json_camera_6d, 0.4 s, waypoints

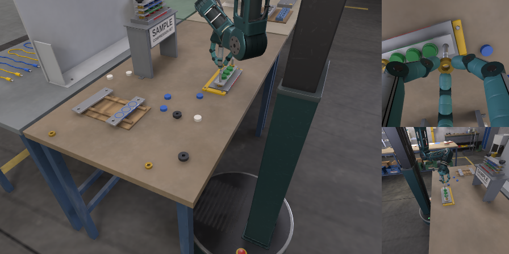R 125 -264 1102, 2 76 65, -95 21 -22, 19, tips 0 -17 152, 16 9 152, -15 9 152. Base. Camera 1442, -2 -76 -65
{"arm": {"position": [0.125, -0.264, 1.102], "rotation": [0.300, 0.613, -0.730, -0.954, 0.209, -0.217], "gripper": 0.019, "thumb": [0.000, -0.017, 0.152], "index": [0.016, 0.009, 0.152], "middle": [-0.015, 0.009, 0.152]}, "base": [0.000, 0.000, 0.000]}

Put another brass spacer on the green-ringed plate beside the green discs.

{"arm": {"position": [0.125, -0.241, 1.121], "rotation": [0.301, 0.615, -0.729, -0.954, 0.208, -0.217], "gripper": 0.004, "thumb": [0.000, -0.013, 0.150], "index": [0.009, 0.006, 0.149], "middle": [-0.008, 0.005, 0.149]}, "base": [0.000, 0.000, 0.000]}
